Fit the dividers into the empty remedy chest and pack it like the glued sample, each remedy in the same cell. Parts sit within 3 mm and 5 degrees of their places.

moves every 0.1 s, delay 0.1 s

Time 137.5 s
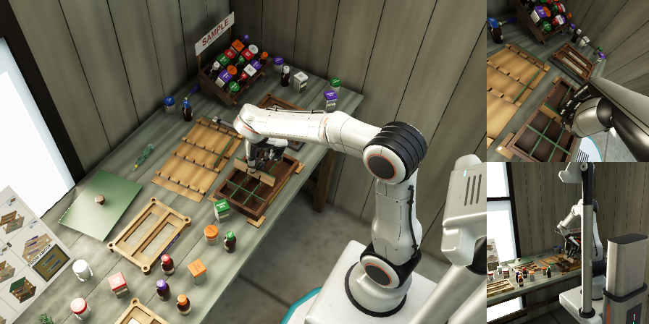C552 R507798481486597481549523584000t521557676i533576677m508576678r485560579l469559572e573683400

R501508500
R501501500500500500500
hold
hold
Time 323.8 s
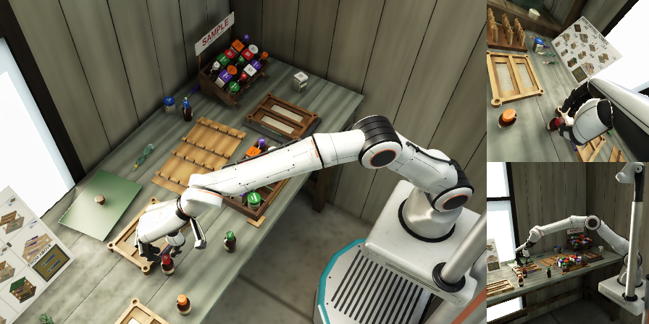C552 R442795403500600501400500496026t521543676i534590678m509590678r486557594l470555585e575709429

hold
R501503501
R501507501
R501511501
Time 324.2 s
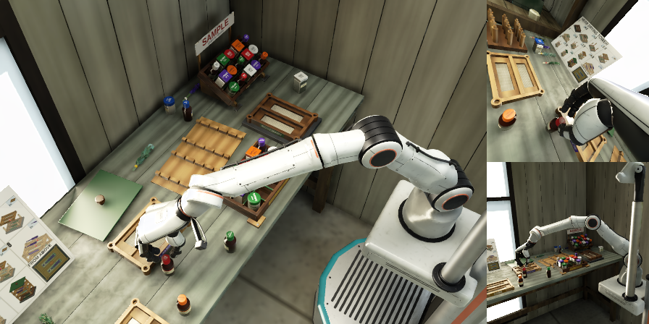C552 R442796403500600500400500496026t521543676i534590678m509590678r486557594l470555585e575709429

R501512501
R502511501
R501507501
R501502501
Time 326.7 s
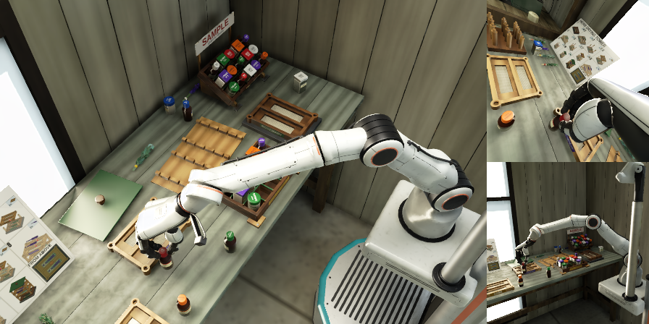C552 R442791404500600500400500496012t521550676i533585678m508582677r486558582l469558574e576708430

Rr500502499l500501498
hold
R502497500
R502492500r499502499
R503485501
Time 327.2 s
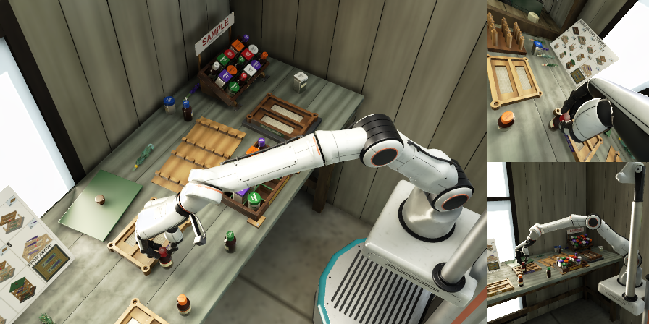C552 R442790404500600500400500496012t521550676i533585678m508582677r486560580l469559572e576708430

R507475506500502500500
R513469512500503500500
R524472521500506500500
R534481529500508500500
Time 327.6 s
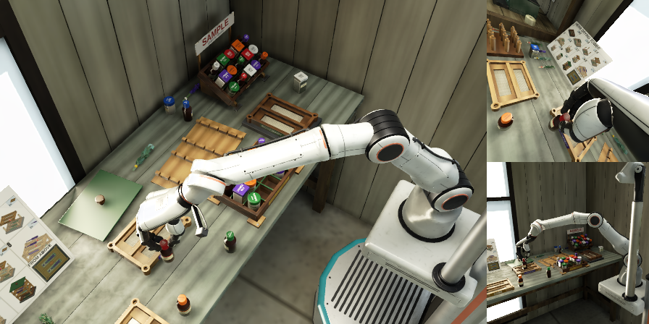C552 R445781406500600500400500498012t521550676i533585678m508582677r485561579l469559572e580704431

R539491533500509500500
R541497535500510499500
R541499536501510499500
R540499535501510499500
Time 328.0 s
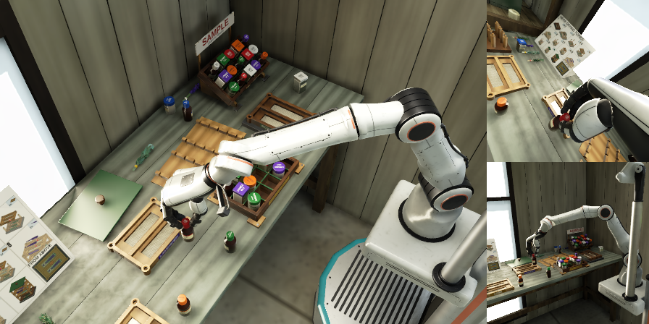C552 R460776420499600499401499512012t521550676i533585678m508582677r485561579l469559572e596692436

R541499535501510499500
R541499536501510499500
R541499536501510499500
R540500535501510498500
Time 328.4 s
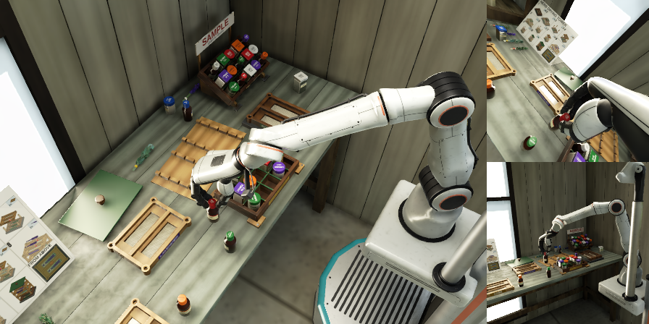C552 R478776436497600500404498527012t521550676i533585678m508582677r485561579l469559572e613685440

R541500535501511498500
R541499535501511499500
R541499536501510499500
R540501535501510499500
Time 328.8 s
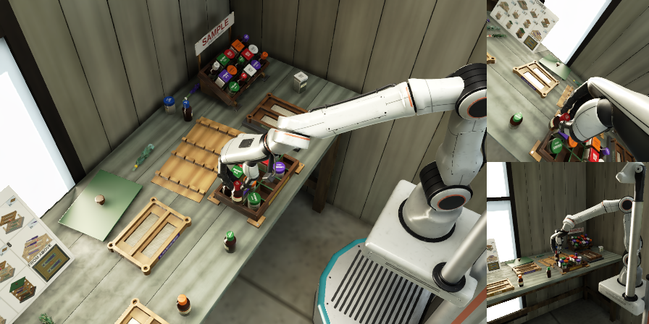C552 R495776451497600500409497542012t521550676i533585678m508582677r485561579l469559572e628681442

R535507531500509499500
R529513526500507499500
R518519516501504498500
R509523508501502498500
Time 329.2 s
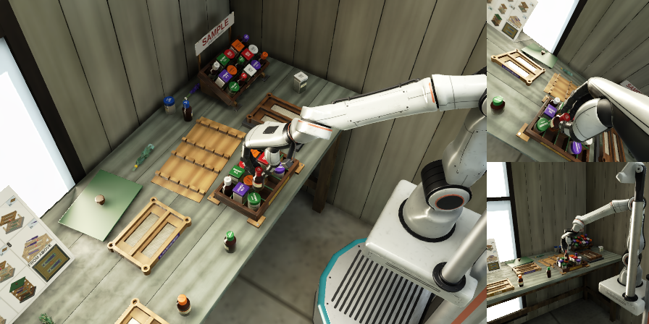C552 R510779464497600499416498554012t521550676i533585678m508582677r485561579l469559572e640681442

R503521503501501499500
R502515501t500515495
R501507500
hold
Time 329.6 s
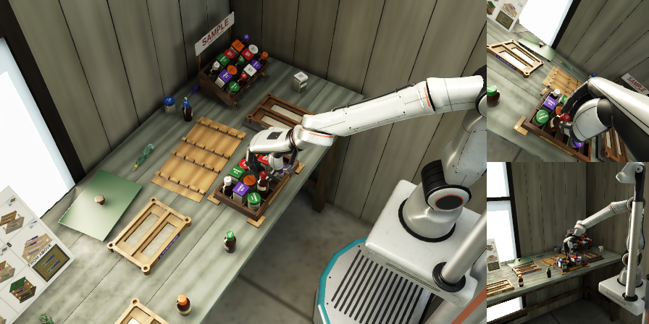C552 R513788466498600500417498555012t521550676i533585678m508582677r485561579l469559572e638681442

hold
hold
R501502501
R501507501
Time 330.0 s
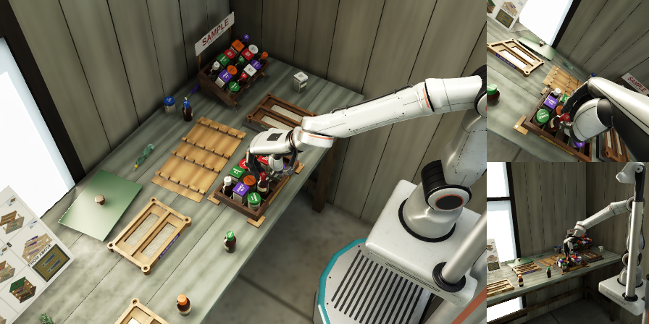C552 R513789466498600501417498555012t521550676i533585678m508582677r485561579l469559572e638681442

R501514501
R500517501
R501517500
R501514500
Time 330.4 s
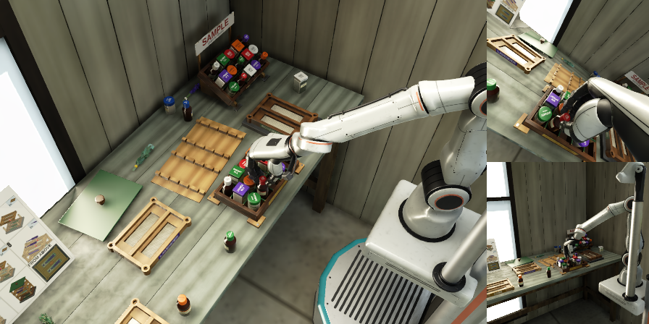C552 R512795466498600500417498555012t521550676i533585678m508582677r485561579l469559572e634681442

R501509500
R501505501
R501502501
Rt501512497i499493498m500495498
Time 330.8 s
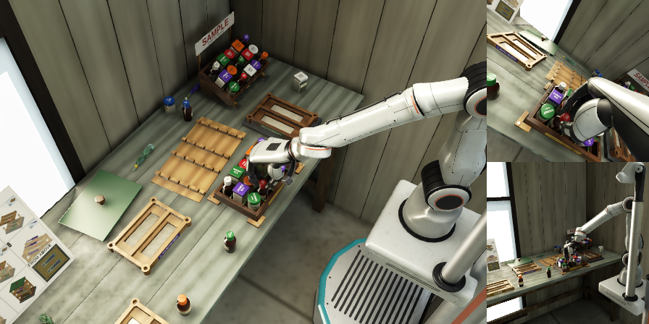C552 R513799466498600500417498555012t521550676i533585678m508582677r485561579l469559572e632681443

Rt500504499i500498499m500498499
R501499500t500499500i500501500m500501500
Rt500499500i500502500m500501500
Rt500498500i500502500m500502500
hold
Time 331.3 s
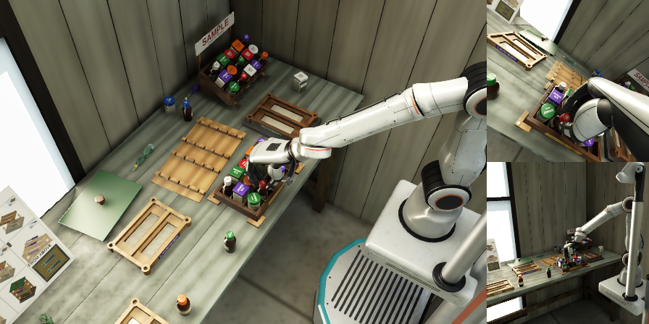C552 R513799466498600501417498555016t521548676i534587678m508584678r485561579l469559572e632681443

hold
hold
R501493500i500499500
R500486500t500498500i500501500m500502500r501500500l499500500
R499477498
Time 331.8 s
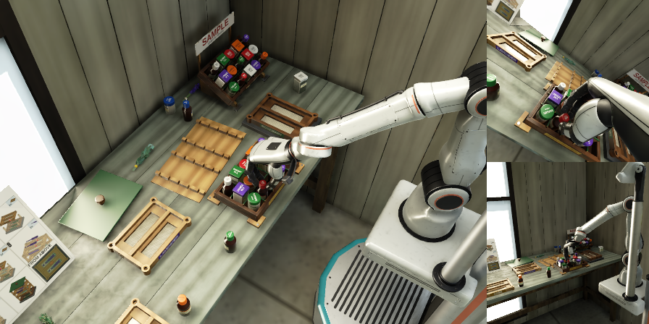C552 R512797466498600501417498555018t520547676i534587678m508585678r485561579l469559572e632681443

R497473494t500497500m500504500r501499502l500499502
R491479483t501498500i500501500r500495505l502496504
R483489472500499499500r499497508l502498505
R477496463500498499500t501499500i500501500r499499505l502498508
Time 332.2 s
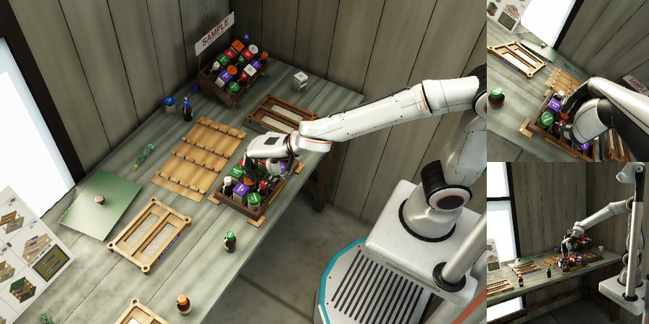C552 R509788461498600501417498555024t521544676i534589678m509589678r486558583l469556575e636681442

R475499458r500500503l501499507
R474500456500498500500r500500503
R473500456l500500503
R474499457499498500500r500500503
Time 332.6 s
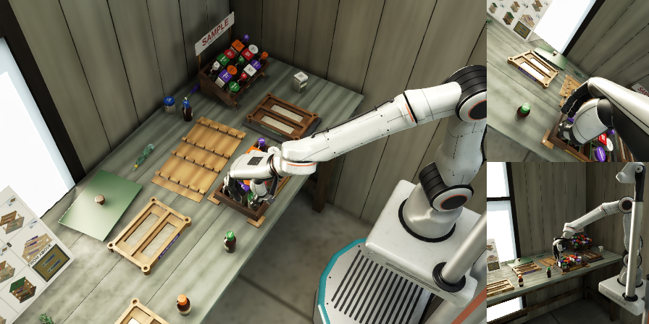C552 R498788442499600502415498553025t521543676i534590678m509590678r486557589l470555582e625682440

R474499456r500500503l500500502
R475499457499498501500r500500503
R474499456r500500503l501500501
R474499457499499500500m500501500
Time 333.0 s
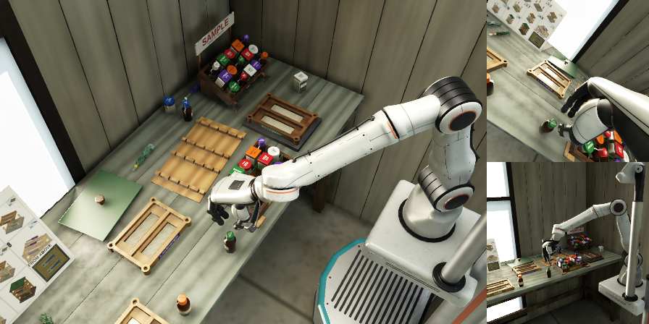C552 R486788422499600501414499551025t521543676i534590678m509590678r486557592l469555585e612685435

R474499457499498500500
R474499457
R474499456499498501500
R474499455
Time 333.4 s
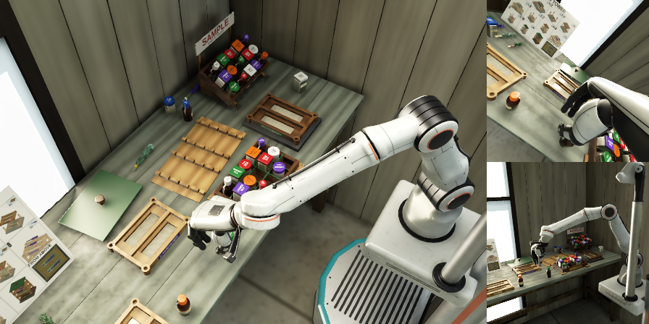C552 R474788403500600501413499550025t521543676i534590678m509590678r486557594l470555585e599691427

R474499456499498501500
R474499457
R475501459499498501500
R479506466
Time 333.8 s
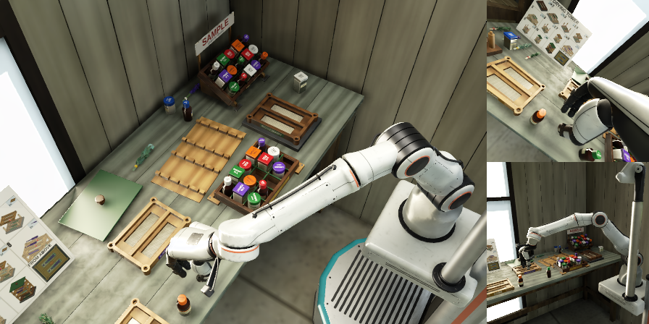C552 R462788383500600501412500548025t521543676i534590678m509591678r486557594l470555585e587702417

R485512475
R493514487
R498512495
R500505500
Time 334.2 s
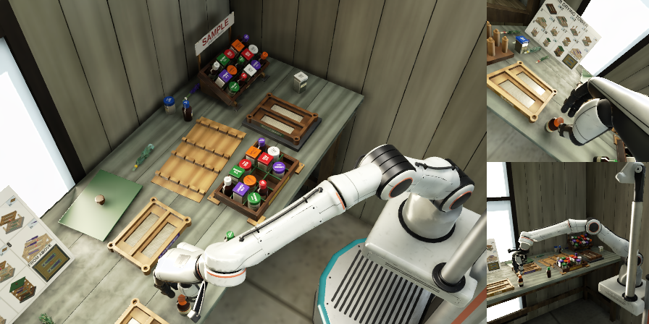C552 R456794373500600501412500547025t521543676i534590678m509591678r486557594l470555585e579712410

R501501501
hold
hold
R501501501
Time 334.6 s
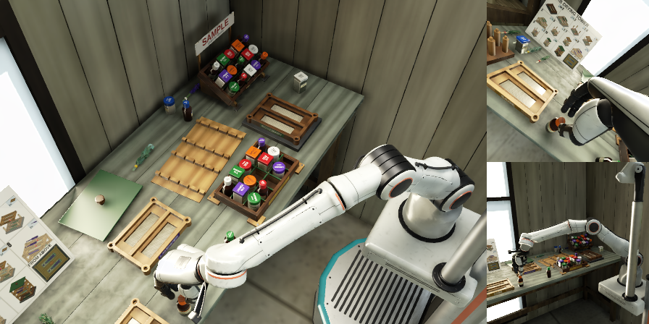C552 R456795373499600500412499547025t521543676i534590678m509591678r486557594l470555585e579712410

R501505501
R501510501
R501512501
R502511501
